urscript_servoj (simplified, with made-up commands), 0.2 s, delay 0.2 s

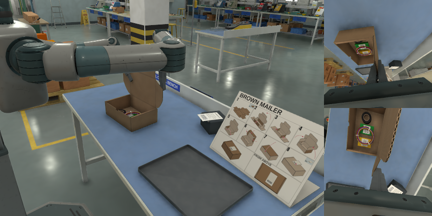R joints 90 33 -89 92 -93 89 -32, 668 -171 220, 6 0 -100, 100 3 6, 0. L joints 65 39 -62 87 104 -69 -52, 670 107 192, 0 -71 -70, 100 0 0, 3. Torso joints 754. Base. Camera -145 -1063 684, 61 67 -43, 74 -67 1
right: servoj([1.5793, 0.5747, -1.5499, 1.6117, -1.6192, 1.5614, -0.5606])
right: rq_move(255)
left: servoj([1.1284, 0.6843, -1.0860, 1.5198, 1.8203, -1.2098, -0.9115])
left: rq_move(249)
set_torso([0.754])
set_base([0.000, 0.000, 0.0000])

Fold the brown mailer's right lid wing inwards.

right: servoj([1.5941, 0.5735, -1.5734, 1.8377, -1.7063, 1.5254, -0.3292])
left: servoj([1.1292, 0.6877, -1.0875, 1.5266, 1.8096, -1.1988, -0.8900])
left: rq_move(255)
